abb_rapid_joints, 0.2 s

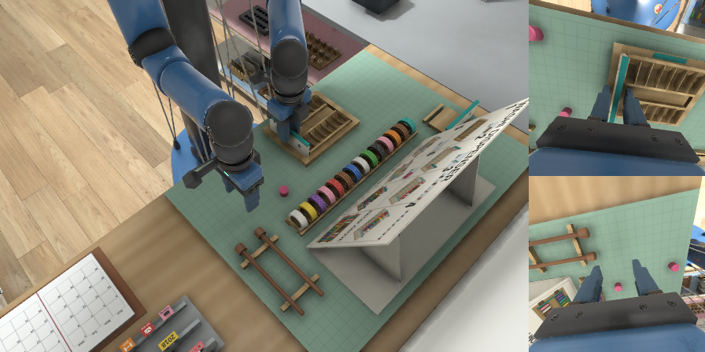R joints 8 8 98 0 -106 -98, 478 -272 108, 0 0 -100, -100 0 0, 54. L joints -41 11 87 0 -97 41, 400 -60 63, 0 0 -100, 0 100 0, 26. Torso joints 769. Base. Camera 856 -507 832, -44 34 -83, 67 74 -5
T_ROB_R: MoveAbsJ [8.1,8.0,98.1,0.1,-106.4,-98.2], vmax, fine, tool0;
T_ROB_R: g_MoveTo 54.0;
T_ROB_L: MoveAbsJ [-40.8,10.7,86.6,0.0,-97.5,40.8], vmax, fine, tool0;
T_ROB_L: g_MoveTo 25.9;
Set_torso [768.6];
Set_base [0.0,0.0,0.0];

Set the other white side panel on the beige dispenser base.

T_ROB_L: MoveAbsJ [-40.6,10.9,90.5,0.1,-101.6,40.1], vmax, fine, tool0;
Set_base [0.1,0.0,0.0];
